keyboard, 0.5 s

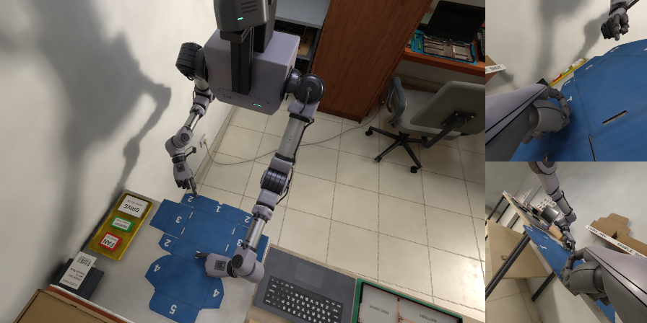R -223 1093 551, 16 88 -45, 30 -48 -82, 0, tips 32 78 94, 26 110 122, 5 40 64, -11 37 59, -27 36 55. L -113 1109 228, -33 94 8, 92 34 -21, 0, tips 33 -78 94, 26 -110 121, 5 -40 64, -11 -37 59, -27 -36 55. Base. Camera 1921, 1 84 54, 100 -1 0

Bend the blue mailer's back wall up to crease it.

R> d68 f45 w12 k14 e7 l4 L> f10
